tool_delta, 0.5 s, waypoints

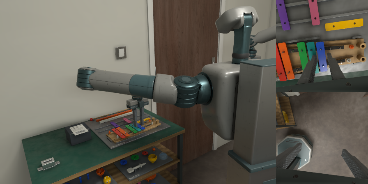R 689 389 1339, 0 100 0, 97 0 26, 128. L -28 575 1190, 0 100 0, 84 0 55, 34. Base. Camera 1421, -2 30 95, 100 6 0

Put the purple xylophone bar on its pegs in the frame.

R500500500 L524484475 B500500500
